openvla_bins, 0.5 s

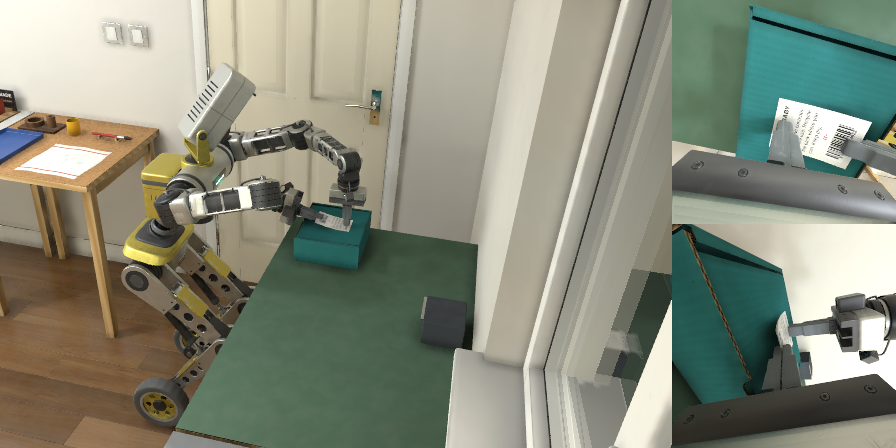R -55 -22 2049, 94 35 -3, 28 -80 -53, 0. L 35 -8 2035, -3 86 51, -98 -13 16, 0. Base. Camera 1124, 5 -86 -51

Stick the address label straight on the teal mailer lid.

128 128 128 128 128 128 0 127 130 129 128 128 128 0 128 128 128
